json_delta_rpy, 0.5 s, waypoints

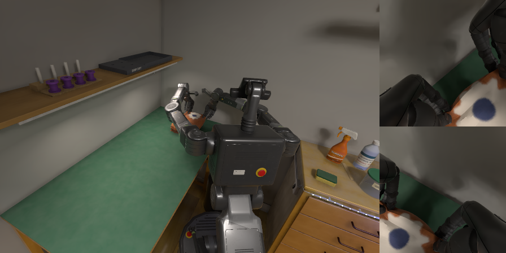R 635 78 86, -21 44 -87, 84 -37 -39, 2, tips 15 35 125, 22 52 126, 6 53 127, -12 47 122, -28 49 110. L 696 187 87, -21 6 -98, -79 58 20, 0, tips 14 -37 125, 21 -52 126, 2 -54 127, -13 -47 122, -28 -49 110. Base. Camera -639 358 776, 84 -12 -52, -9 -99 8

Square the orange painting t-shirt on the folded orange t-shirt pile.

{"right": {"position": {"x": -0.6, "y": -0.3, "z": 6.6}, "grip": 0.00, "thumb": {"thumb_x": 5.7, "thumb_y": 44.9, "thumb_z": -24.1}, "index": {"index_x": -3.1, "index_y": -25.7, "index_z": -12.6}, "middle": {"middle_x": -1.1, "middle_y": -15.9, "middle_z": -8.6}, "ring": {"ring_x": 0.0, "ring_y": -0.1, "ring_z": 0.0}, "little": {"little_x": -0.1, "little_y": 0.4, "little_z": 0.0}}, "left": {"position": {"x": 0.5, "y": 1.0, "z": 6.8}, "thumb": {"thumb_x": 6.1, "thumb_y": -41.7, "thumb_z": -23.3}, "index": {"index_x": -2.9, "index_y": 25.7, "index_z": -13.1}, "middle": {"middle_x": 2.7, "middle_y": 15.0, "middle_z": -8.1}, "ring": {"ring_x": 0.1, "ring_y": -0.5, "ring_z": -0.1}, "little": {"little_x": 0.1, "little_y": 0.0, "little_z": 0.0}}}
